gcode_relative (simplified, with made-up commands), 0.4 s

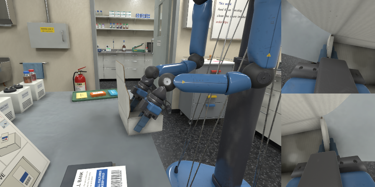R 483 -92 805, 52 7 -85, 13 -99 0, 13. L 476 134 812, 55 8 -83, 14 -99 0, 13. Base. Camera 563 738 1152, -15 -94 -30, -99 15 2

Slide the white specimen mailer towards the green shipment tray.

T1 G91 G1 X0.8 Y-0.4 Z2.2 A-0.2 B0.6 C-0.1 S8.9
T2 G91 G1 X0.8 Y0.9 Z-10.2 A-0.1 B0.1 C-0.2 S8.8
